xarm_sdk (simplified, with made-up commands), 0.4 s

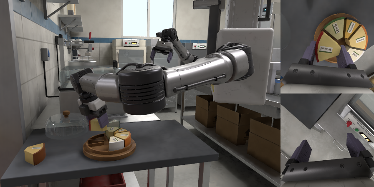R 375 -273 1206, 20 54 -82, 98 -17 12, 94. L 512 275 983, -13 -32 -94, -92 39 -1, 56. Base. Camera 150 990 1249, 26 -95 -20, -96 -27 1
right.set_servo_cartesian([374.8, -272.9, 1206.2, 171.6, -34.1, 84.8])
right.set_gripper_position(850)
left.set_servo_cartesian([512.2, 275.2, 982.6, -179.6, -20.1, -112.9])
left.set_gripper_position(503)
base.move(0.0, 0.0, 0.0)

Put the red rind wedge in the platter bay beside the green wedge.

right.set_servo_cartesian([375.0, -272.7, 1206.3, 171.6, -34.1, 84.8])
left.set_servo_cartesian([512.3, 274.8, 949.3, -179.6, -20.2, -112.9])
left.set_gripper_position(475)
base.move(-0.2, -0.1, 0.0)
